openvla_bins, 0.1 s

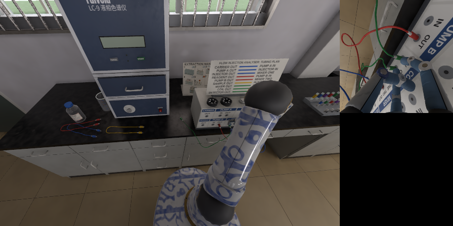R 432 86 814, -3 26 96, -3 -96 26, 29, tips 0 29 102, 17 10 147, -17 10 146. Base. Head -5 47. Camera 748, 0 -68 -73

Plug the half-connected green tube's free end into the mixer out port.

126 127 122 128 128 128 14 128 113 138 128 128 123 127 128 124 128 128 128 128 128
